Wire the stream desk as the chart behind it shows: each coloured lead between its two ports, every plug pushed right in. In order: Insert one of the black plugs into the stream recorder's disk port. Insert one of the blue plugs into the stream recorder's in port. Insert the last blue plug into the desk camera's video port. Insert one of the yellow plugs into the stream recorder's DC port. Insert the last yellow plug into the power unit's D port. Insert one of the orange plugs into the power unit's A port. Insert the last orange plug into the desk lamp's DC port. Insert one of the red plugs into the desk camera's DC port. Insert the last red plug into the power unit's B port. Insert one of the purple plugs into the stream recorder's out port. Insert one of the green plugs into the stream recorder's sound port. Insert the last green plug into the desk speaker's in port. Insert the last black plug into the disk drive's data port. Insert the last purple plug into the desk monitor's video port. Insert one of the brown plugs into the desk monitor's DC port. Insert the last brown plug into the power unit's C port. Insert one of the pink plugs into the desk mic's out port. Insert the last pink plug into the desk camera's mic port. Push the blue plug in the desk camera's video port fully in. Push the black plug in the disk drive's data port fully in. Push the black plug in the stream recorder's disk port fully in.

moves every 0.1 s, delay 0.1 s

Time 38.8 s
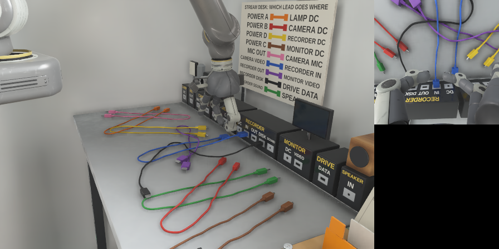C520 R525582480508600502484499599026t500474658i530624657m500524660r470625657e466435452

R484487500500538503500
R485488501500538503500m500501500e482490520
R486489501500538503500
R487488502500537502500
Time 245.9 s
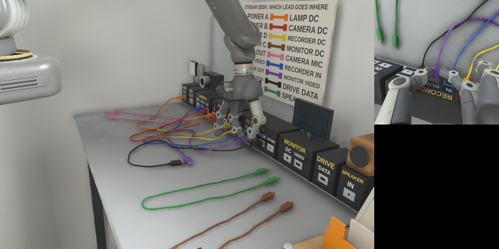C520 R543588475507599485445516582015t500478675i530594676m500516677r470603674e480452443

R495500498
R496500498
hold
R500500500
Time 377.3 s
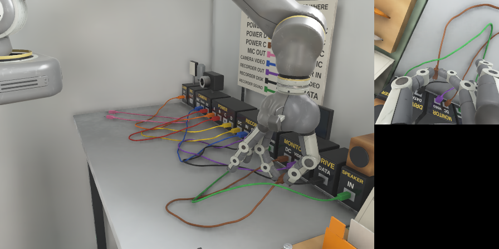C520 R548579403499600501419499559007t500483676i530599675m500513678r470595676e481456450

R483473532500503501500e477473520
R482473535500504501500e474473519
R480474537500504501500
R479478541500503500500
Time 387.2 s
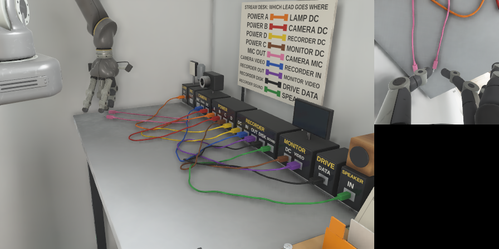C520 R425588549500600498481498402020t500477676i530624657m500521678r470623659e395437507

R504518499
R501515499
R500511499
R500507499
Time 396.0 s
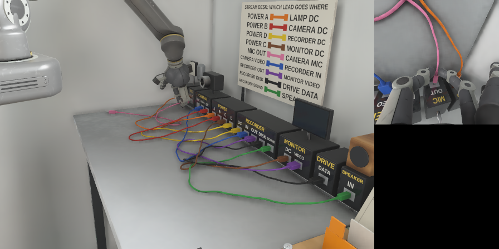C520 R493591577510592538455470584005t500484676i530624658m500513678r470624657e424459517

Rt500507498i500499501m500490496r500498502
Rt500513495i500495504m500480491r500496504
Rt500518492i500491507m500473487r500493506
Rt500518491i500492507m500473486r500492506
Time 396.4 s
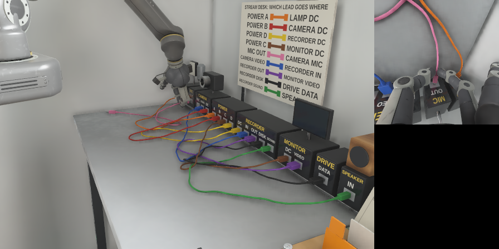C520 R493591577510592538455470584001t500486676i530621660m500511678r470622659e424459516

R501499501t500519491i500492506m500472485r500492506
R503498501i500492506r500492506
R505498502i500492505r500492505
R506498503i500492505r500492505
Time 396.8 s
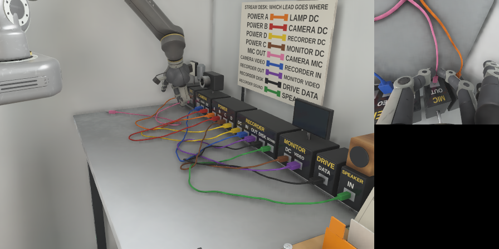C520 R494591577510592537455471584000t500487676i530611668m500510678r470613666e424459516

R506499503i500493504r500492505
R507500503i500492504r500492505
R508500504r500492505
R510499505i500494503r500491504
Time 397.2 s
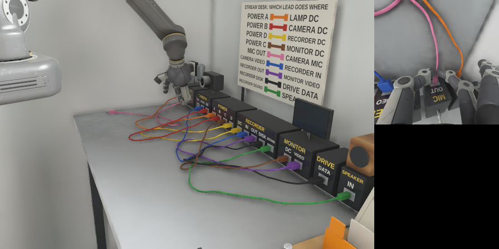C520 R495591577509592537455471584000t500486676i530601673m500510678r470602673e425460517

R511499505i500494503r500493503
R512499505
R509500504
hold
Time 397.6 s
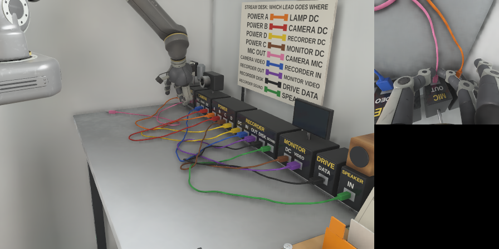C520 R496590578509592537455471584000t500487676i530596676m500510677r470595676e426461517

hold
R504499502
R500499501m500473486
R500500501t500512494i500507496m500481490r500507497
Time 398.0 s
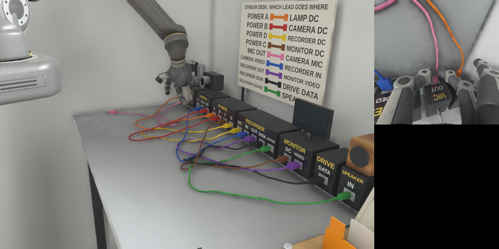C520 R496590578510592537455470584000t500487676i530595676m500510678r470595676e425460517

Rt500501498i500517491m500496497r500517491
Rt500493500i500522486m500507500r500525485
Rt500493501i500520486m500509501r500520487
Rt500493501i500513490m500510501r500514489
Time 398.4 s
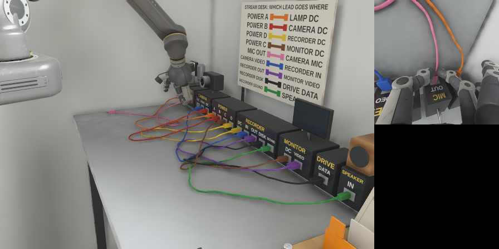C520 R496590578510592538455470584009t500482675i530615664m500514677r470618663e425460517

Rt500494501i500510492m500505501r500507494
Rt500497500i500505496
R500500499t500500499r500504496
R499498498t500501500m500499500r500502498
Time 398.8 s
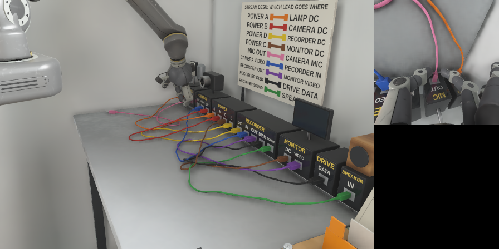C520 R496590578510592538455470584019t500477676i530624658m500520678r470624658e425460517

R497495497i500501499
R492490493t500501500r500503497
R486487489500499500500r500503497
R478487487499492500500
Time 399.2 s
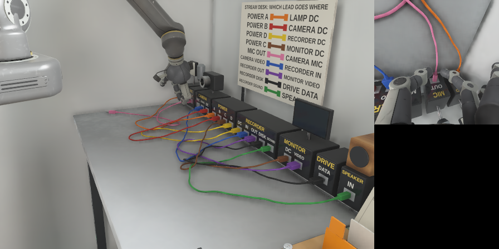C520 R492586575510592538454470584017t500478676i530625657m500519678r470623659e423454515

R473490486497482500500t500498500m500503500
R474494488496472499500
R478497492495465499500
R481499494495462499500m500501500
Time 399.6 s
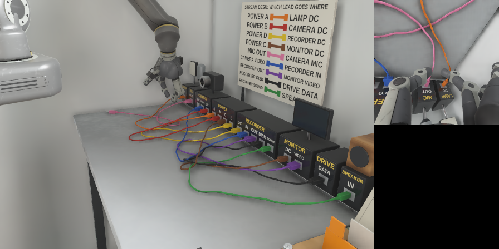C520 R481583570497594534424475561021t500477676i530625657m500521678r470622659e422449512

R482500495495462498500t500497500m500503500
R481500495496462497500t500497500
R479500495496461497500
R479500495497462496500
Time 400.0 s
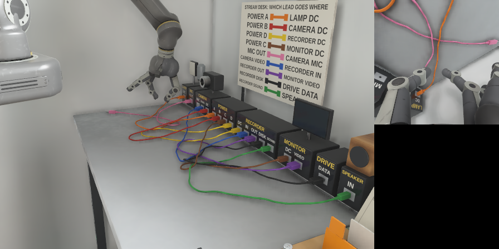C520 R472583567484596522402482508026t500474676i530625657m500524678r470622659e422450512

R479500495498462496500t500498500m500502500
R477499494498462496500t500498500
R475499494499463495500t500496500m500504500
R472500493500463495500m500503500
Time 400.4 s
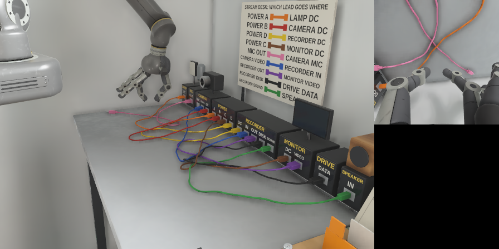C520 R461583565482598510413489452030t500472676i530625657m500526678r470622659e417448513

R468500492500463495500t500496500m500503500
R464499491501463495500t500496500m500504500
R460499489502464496500
R457498488502468496500t500495500m500505500
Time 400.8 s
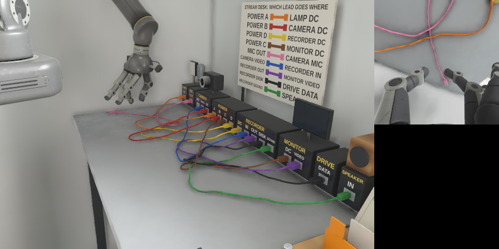C520 R445583560486599502454496411039t500468676i530625657m500530678r470622659e407443511

R457499489502472497500t500497500m500503500
R459502495502477498500t500495500m500504500
R466505502501482498500m500503500
R479505507500490499500
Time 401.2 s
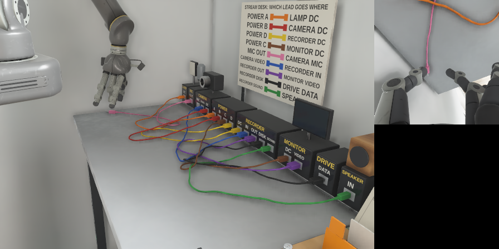C520 R429583558489599501486500401046t500464676i530625657m500534678r470622659e399438508

R490505508
R497503505
hold
hold
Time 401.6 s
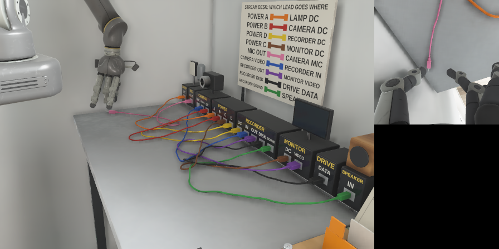C520 R425585560490599500492500400050t500462676i530625657m500535678r470622659e396440509

hold
hold
R499504499500502500500t500497500m500503500
R497509499501504500500m500504500
R496514499501505500500t500491500m500509500
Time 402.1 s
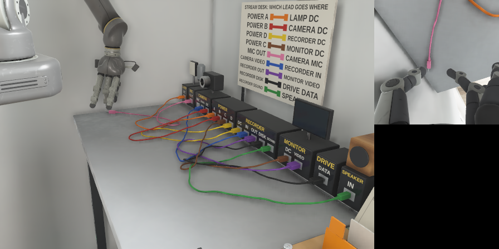C520 R425586560490599501490500401052t500461676i530625657m500536678r470622659e396440510

R497516498500505500500
R498516499500504500500
R499513500
R500509500
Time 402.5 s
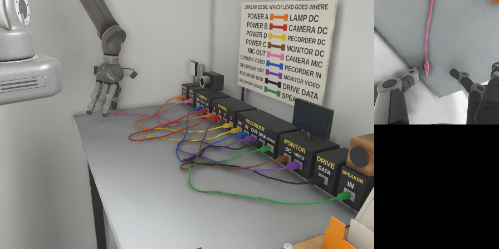C520 R423593560490599502483500401066t500455676i530625657m500544678r470622659e396444512

R500505499t500505500m500495500r500502498
R501502499500496500500
R503501500500492500500t500509500m500491500
R504501500500489500500t500513500m500488500
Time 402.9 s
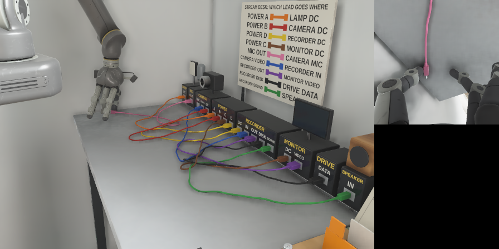C520 R423595560490599502486500401062t500456676i530625657m500541678r470622660e397445513

R504501500500487500500t500503499i500499501m500496499
R503502501500487500500t500509498i500495504m500488497r500501499
R502503501500487500500t500514496i500493506m500481494r500497503
R500503501500491500500t500515496i500493506m500479494r500493506
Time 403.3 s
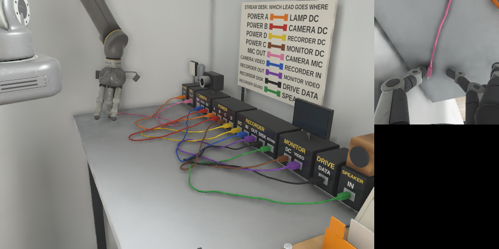C520 R425596560490599500507500400041t500465675i530622659m500530677r470621661e399446514

R500502500500495500500t500513497i500492506m500484496r500491507
R500499500500501500500t500510498i500492506m500490498r500492506
Rt500509499i500492506m500493499r500494505
Rt500508499i500492505m500494499r500496503
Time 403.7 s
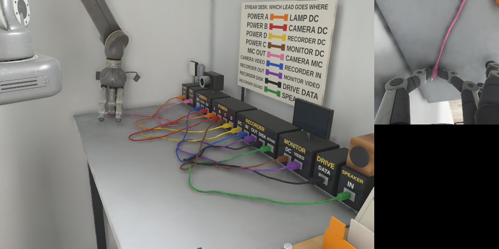C520 R425596560490599500511501401008t500479672i530613666m500511672r470612668e399446514

Rt500505500i500492505m500497500
Rt500500502i500493504m500501502r500499500
Rt500498502i500497502m500504503r500503497
R501500500i500501499m500503502r500505496
